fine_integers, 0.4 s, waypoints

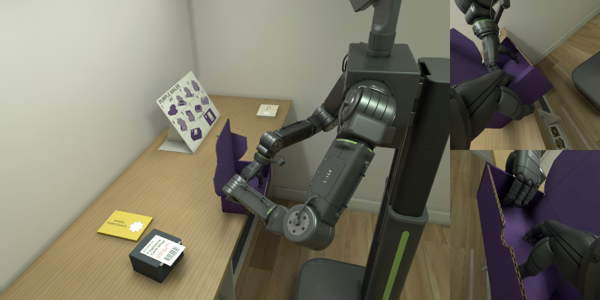R 419 6 814, 1 1 -100, 68 73 1, 58, tips 11 3 104, 18 72 105, 4 76 105, -11 76 102, -23 78 91. L 399 136 822, 0 0 -100, -8 100 0, 18, tips 14 -25 103, 18 -56 105, 7 -56 104, -10 -56 102, -22 -57 92. Base. Camera 145 979 1629, 31 -79 -53, -94 -32 -7
41933,556,81425,11511,29180,137,5834,1101,306,10391,1756,7239,10518,351,7560,10475,-1068,7578,10204,-2332,7750,9085,39928,13569,82163,1303,-31374,10,1781,1375,-2537,10319,1821,-5576,10490,728,-5579,10386,-1019,-5585,10188,-2225,-5680,9208,0,0,0

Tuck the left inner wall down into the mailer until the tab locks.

41861,426,80691,11561,29212,20,5820,1226,424,10421,1754,7430,10529,292,7474,10473,-1062,7566,10200,-2330,7748,9090,40009,13605,85613,1307,-31359,18,2521,1236,-2025,10482,1721,-5776,10490,412,-5831,10558,-1019,-5882,10190,-2307,-6025,9201,3,-7,-5
